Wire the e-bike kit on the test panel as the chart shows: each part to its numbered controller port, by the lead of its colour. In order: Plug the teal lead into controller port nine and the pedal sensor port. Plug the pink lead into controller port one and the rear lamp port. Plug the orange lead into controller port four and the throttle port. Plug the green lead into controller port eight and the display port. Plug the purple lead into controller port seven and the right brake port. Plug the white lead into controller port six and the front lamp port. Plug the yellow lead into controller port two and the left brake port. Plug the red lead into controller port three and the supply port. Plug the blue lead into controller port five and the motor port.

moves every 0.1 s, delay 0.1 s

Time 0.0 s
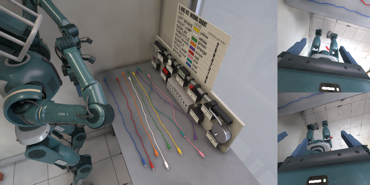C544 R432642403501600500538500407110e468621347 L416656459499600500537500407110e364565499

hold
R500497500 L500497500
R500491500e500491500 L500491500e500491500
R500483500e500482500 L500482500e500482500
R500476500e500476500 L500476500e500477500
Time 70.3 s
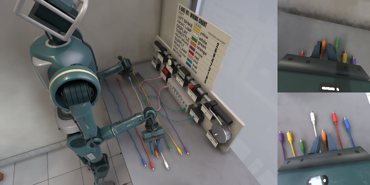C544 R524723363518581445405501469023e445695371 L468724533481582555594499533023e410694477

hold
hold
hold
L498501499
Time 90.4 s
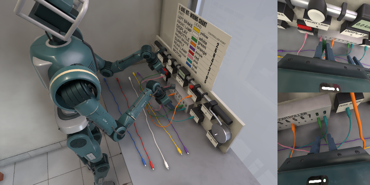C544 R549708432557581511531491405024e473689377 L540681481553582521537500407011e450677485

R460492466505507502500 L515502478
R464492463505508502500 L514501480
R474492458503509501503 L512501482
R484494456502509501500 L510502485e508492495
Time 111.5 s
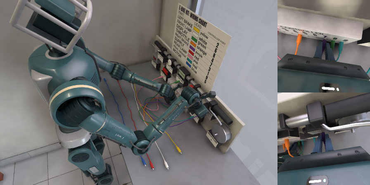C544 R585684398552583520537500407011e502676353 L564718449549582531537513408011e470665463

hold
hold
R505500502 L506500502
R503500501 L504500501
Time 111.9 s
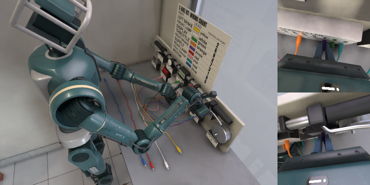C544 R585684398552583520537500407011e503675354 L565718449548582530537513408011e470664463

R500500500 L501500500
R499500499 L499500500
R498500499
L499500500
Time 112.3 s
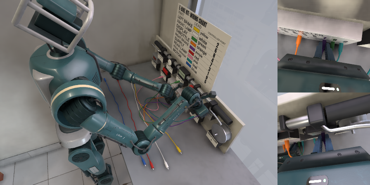C544 R585684398553582521537500407011e502676353 L565718449550581530536512408011e469666464

hold
hold
R499500499500501500515 L500500500500500500515
R499500500500501500508 L500500500500500500508
R500499500 L501499500
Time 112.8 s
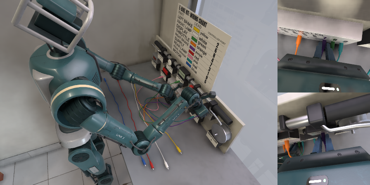C544 R585684398554582521537500407013e501677353 L565718449550581531536512408013e469666464

L501498500
R497495499 L496494498
R492490497 L489488494
R486485493500501500500 L479482490499498500500
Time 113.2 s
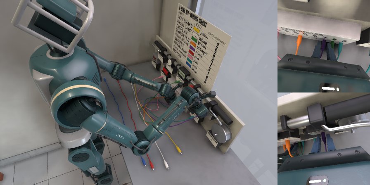C544 R584682398554582521536500407019e502677353 L564716448550581530536512408019e469666464

R481484490500503500500 L470479488499497500500e487512513
R477494485500507500500 L460483487498494499505e482516513
R475506481500512501500 L453488486497492498503e477520510
R475513478500515501500 L449491487496490498500e475522507
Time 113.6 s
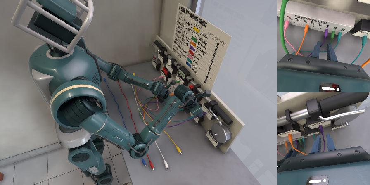C544 R576678393555582517530500404019e499679351 L550709443549581531542509410024e463671469

R475514478500516500505 L448491489496490498500e474520505
R475515479499516500500 L447492496497491497500e472519508
R475515479499516500500 L448493504498493497500e469517514
R475515479500516500497 L452495517499495496504
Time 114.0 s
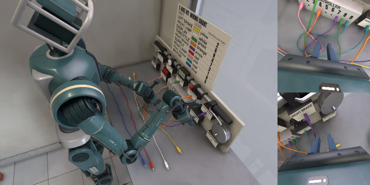C544 R565684384557582504507500400024e489685347 L528705440549581533553503415022e452680472

R475515479500515500500 L458496529500496496500
R474515479500515501500 L464499540501494497497
R474515479500516501500 L470500548502490497500e468501531
R476515480500516500500 L475501551502487498500e471498529
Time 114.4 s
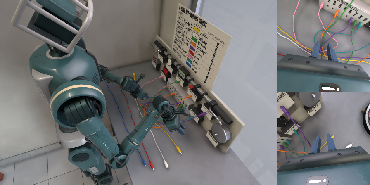C544 R556690376557582493488500401021e478690344 L513703451550579536558500419025e437685483

R478515480499516500500 L477502552502486499500e472496527
R479514481499515500500 L477502552501486500500e472494525
R480514483499515501505 L476502552501485500500e472493523
R483513485500516500500 L476502551500483500500e474493520
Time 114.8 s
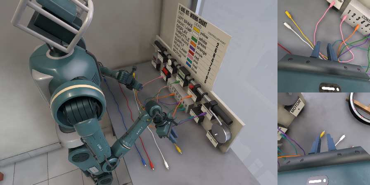C544 R546696368554582480465500406021e467693342 L502704472544577546572500431023e425683495

R485514485500516500500 L477502551500482500500
R487514486500515500497 L478504549500482500500
R488513488499515501500 L479506547501482500500
R491513490499516500500 L481510542500482501500
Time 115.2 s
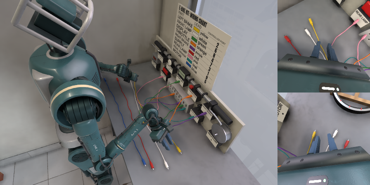C544 R540701361548582469445500416026e460694343 L492705493532577556587499451023e414680503

R493513491500516500500e490502515 L484512538499481501500e490496505
R494513492500515500500e489502522 L489514527497481501500e498500500
R496512493500515500500e490501526 L493514516496482501500
R497512494500515500500e495500522 L496512508497482501500
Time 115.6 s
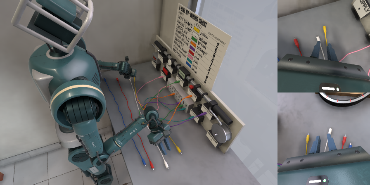C544 R536707357540582459428500431023e455695349 L486710509515578561597500476023e409679504

R498511494500515500500 L498509505497482500500
R498511495499515500500 L498508504498482500500
R498512495499515500500e507499505 L498508504498482500500
R498512495500514500500e507499502 L498508503499482500500
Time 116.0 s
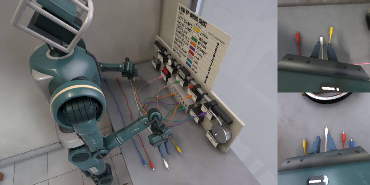C544 R535713354528582450413500451023e455695357 L484715512497581558600500506023e414682500

R499510495500513500500e508499499 L499506503499484499500e511510481
R499507496500510500500e506499500 L501504502500488499500e509516467
R499505497500507500500e504500501 L499504501500491500500e507518459
R499503498500504500500 L497503500500494501500e504512471
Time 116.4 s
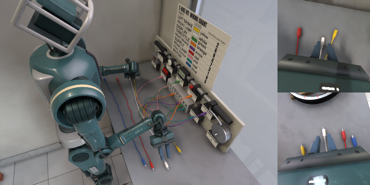C544 R535716352519582446406500466023e458695357 L484717513485582555596500527023e419686491

hold
R500500501 L500500501
hold
R500501499
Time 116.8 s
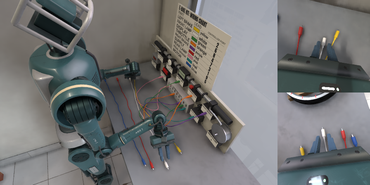C544 R534717352518582445405500469023e458695357 L483718513482582554595500531023e420689484

R502502495500501500500 L499502504500502500500
R503505491500502500500 L498506508
R504507490501502500500 L498509509501502500500
R503510491e499500503 L498510507
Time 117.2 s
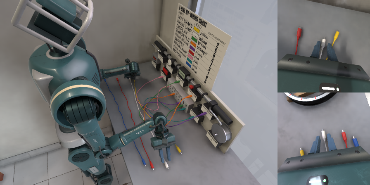C544 R535718350517582445404500470023e458695357 L483719515483582555596500529023e419689484

R502511494500501500500 L499511503500501500500
R501511498 L499511501
R500509500 L500508500
R500507500 L500505500
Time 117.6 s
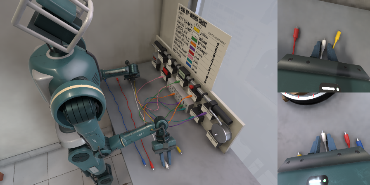C544 R536723347516582445404500472023e457695358 L482724517484582555596500528023e417690485

L500503500
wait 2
R500502500500500501500
R499502499500501501477 L500502500499501500477
hold
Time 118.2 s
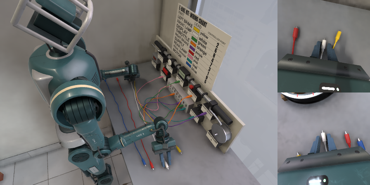C544 R536723347517582445404500472023e457695358 L482724517484582556596500528023e417690484

hold
hold
R498501499 L499501500
R498495500500497501500 L499499499500502501500
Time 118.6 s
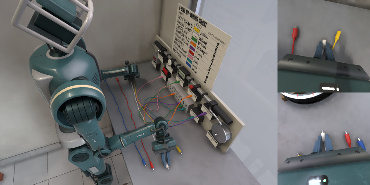C544 R536723347516582445404501472011e457695358 L483724517485582555596499527011e417690484

R497488502500494501500 L499495499500505501500
R497480506500489500500 L500490498500508500500
R496478511500486500500e491500499 L500487497500511500500
R495481518500483500500e491500497 L500486496500513500500
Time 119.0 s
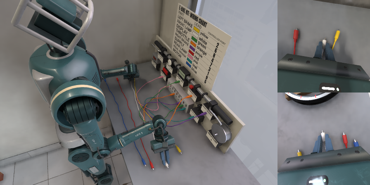C544 R535719348520582447407500464011e456695356 L482722516488582556598500520011e415690486

R495486526500482500500e493500493 L501486496500515500500
R495489532500481500500e494501494 L500487496501515500500
R494491536500481500500e495500497 L498487493502516500500
R493493539500481500500e498500495 L495486489503516500500
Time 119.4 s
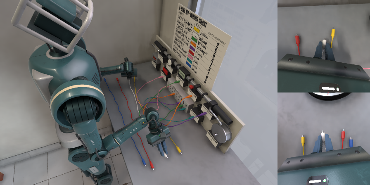C544 R533712358533582453419499441011e452695354 L483716515500581558600500500011e410688489

R494494539501481500500e500500497 L492485485503515500500
R494495539501481500500e503501497 L492486482502515500500
R494495540501481500500e505500498 L494486480502515500500
R494496539500481500500e509500497 L501486481502516499500
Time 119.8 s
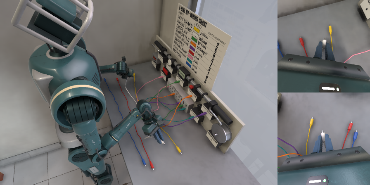C544 R530710375545582465438500421011e452695353 L480710509514579560597500477011e402686493

R494496538500481500500e510499498 L509484483501516499500
R494496538500481500500e508499500 L516483484500516500500
R494496538501481500500e511499501 L522481485500516500500
R494497538501481500500e512499502 L526481487500516500500
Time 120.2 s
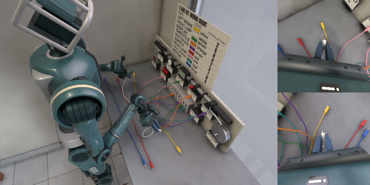C544 R528708391553582478462499407011e456695352 L483703501528578556589500455011e401684496

R495496538501481500500e511499505 L529480488499515500500
R497496540501481500500 L534480489499516500500
R500498540502481500500 L537481490499516501500
R506499541504481500500 L540481493498514502500
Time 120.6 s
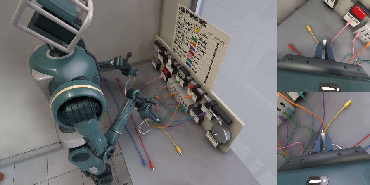C544 R526707408556582494489500401011e460695355 L495695496540578548577500436011e411683498

R512501540505482500500 L542483497498512502500
R521503541507483501500 L544486501498511502500
R529506540509484502500 L544488504498510502500
R538509536511486502500e528492507 L544490506498512502500
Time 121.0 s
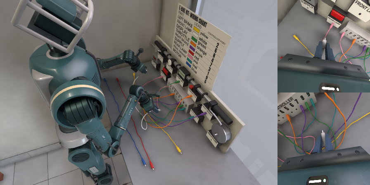C544 R529707423556582511512505401011e466693360 L510689494545580539565501424011e427680499

R544511531512489503500 L541492507499514501500
R546510526512492503500 L536493507499514500500
R543509523511493503500 L531494506499513500500
R534508518509495503500 L524496504500511500500e512488506
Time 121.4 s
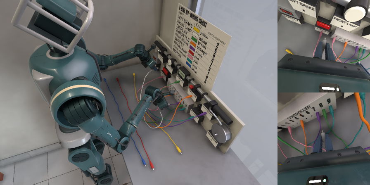C544 R548711439548580535530522407011e478689364 L530684497550582528548500412011e439675500

R526506513507496503500 L518497503500508499500
R514502507 L509498502500504499500
R505500502
hold
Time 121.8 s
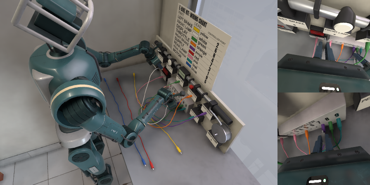C544 R558714445543578545535532412011e485685367 L537683498553582521538500407011e443671502

hold
hold
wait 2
R499502507 L503501494
R498504514501500499500 L507501488
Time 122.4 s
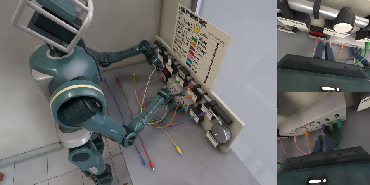C544 R559713445543578545535532412011e485685367 L537683498553582521537500407011e443671502

R498505518501501499500 L509501485
R499506516500501499500 L509501486
R502506512 L509502491500501500500
R505507506 L509502497
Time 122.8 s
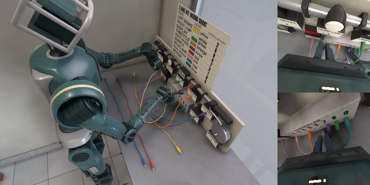C544 R558716451544577546534532412011e485684371 L541683493553582521537500407011e446671499

R506505503 L508502501
R505502502 L506501501
R504500502 L504500502
R504500502 L504499502
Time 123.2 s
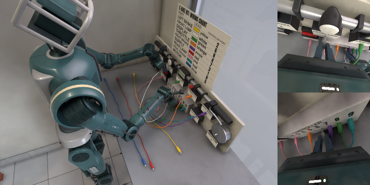C544 R560718453544577545534532412011e486683373 L544684492553582521537500407011e448671497

R505500502 L505499502
R506500502 L505500502
R506499502 L507500502
R508500502 L508500503
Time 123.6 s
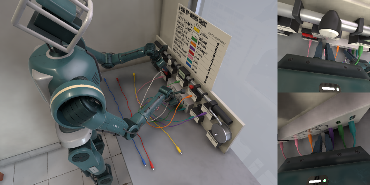C544 R562718454544578546534532412011e488681375 L545684493553582521537500407011e450670497

R510500503 L510500504
R511500503 L511500504501500499500
R510500503 L510500504
L508500503
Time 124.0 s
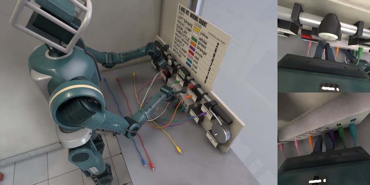C544 R563718455543578545534532412011e489680376 L547684494552583521537500407011e451669497

hold
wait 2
R505499501 L506500502
R503500500 L503500501
R500500499 L501500500
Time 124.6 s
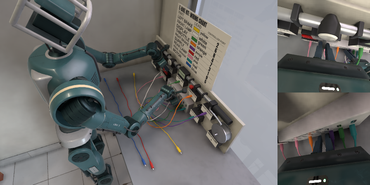C544 R564718455543578545534532412011e490680376 L547684494552583521537501407011e452668497

R499500498 L499500499
R498499498 L498500499
hold
hold
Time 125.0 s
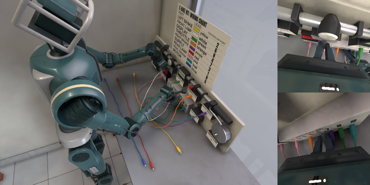C544 R564718455544577546535533412011e489681375 L547684494553582521537500407011e451669497

R499499499500500500515 L499500499500500500514
R500499499500500500508 L500500499500500500508
hold
L500499500
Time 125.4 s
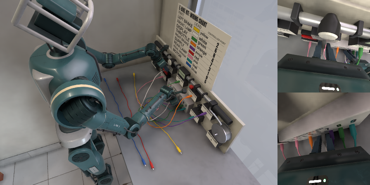C544 R564718455544577546535533412019e489681375 L547684494554582521537500407019e450669497

R497495496 L497496500
R491488491499501500500 L493491498
R481482485498502500500 L487485496
R471480480496503499505 L482482496500498500500
